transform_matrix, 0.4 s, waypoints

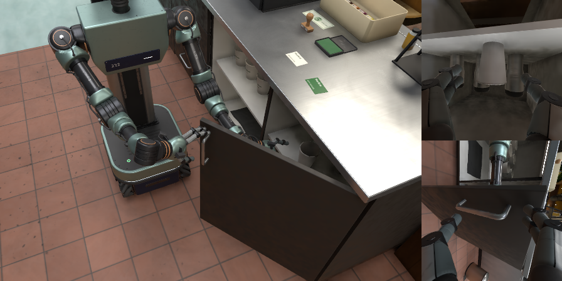R 583 102 767, -23 83 -50, -14 48 86, 109, tips 0 -64 145, 12 63 147, -12 63 147. L 626 507 570, 25 88 -41, -96 27 0, 104, tips 0 61 145, 12 -60 147, -12 -60 147. Camera 1344 -199 1758, -59 27 -76, 40 92 2
right matrix: -0.963 -0.141 -0.231 0.583 -0.270 0.484 0.832 0.102 -0.005 0.863 -0.504 0.767; gripper: 0.109; thumb: 0.000 -0.064 0.145; index: 0.012 0.063 0.147; middle: -0.012 0.063 0.147
left matrix: -0.112 -0.962 0.248 0.626 -0.393 0.272 0.878 0.507 -0.913 0.001 -0.408 0.570; gripper: 0.104; thumb: 0.000 0.061 0.145; index: 0.012 -0.060 0.147; middle: -0.012 -0.060 0.147

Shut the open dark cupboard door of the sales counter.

right matrix: -0.960 -0.152 -0.234 0.572 -0.278 0.454 0.846 0.091 -0.023 0.878 -0.479 0.763; gripper: 0.110; thumb: 0.000 -0.064 0.146
left matrix: -0.112 -0.962 0.248 0.626 -0.392 0.272 0.879 0.507 -0.913 0.001 -0.407 0.571; thumb: 0.000 0.062 0.146
